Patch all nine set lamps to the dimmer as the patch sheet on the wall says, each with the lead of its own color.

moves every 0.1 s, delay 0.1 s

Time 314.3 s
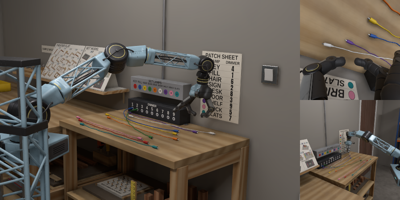C511 R570623770495600506409493541023t500476657i530625657m500522660r470625657e461549740

R536514474498496495500
R523522484
R510524494
R503515499500500499500
hold
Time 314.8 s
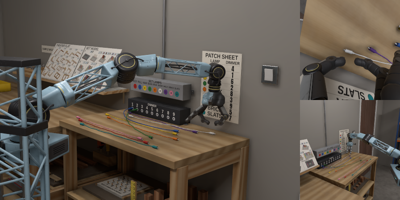C511 R581633762499600504407497538023t500476657i530625657m500522660r470625657e469558734

R499499500
hold
hold
Re498504505
hold
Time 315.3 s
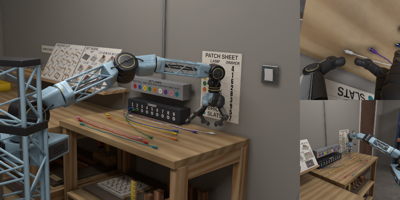C511 R581632762499600504408498538023t500476657i530625657m500522660r470625657e469558735

R499501500e497507507
Re497508507
R502502501501504500500
R507504501503508500500
R511507499505513499500
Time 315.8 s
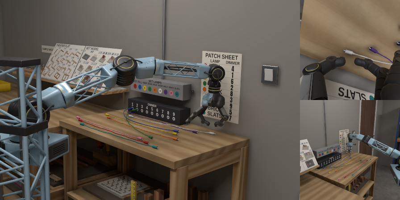C511 R582633763499600506410497543023t500476657i530625657m500522660r470625657e469561737

R513509499505516499500e505508497
R512509500505516499500e504512501
R512509501505514498500e502509502
R508511501504509498500
R503513500502505499500
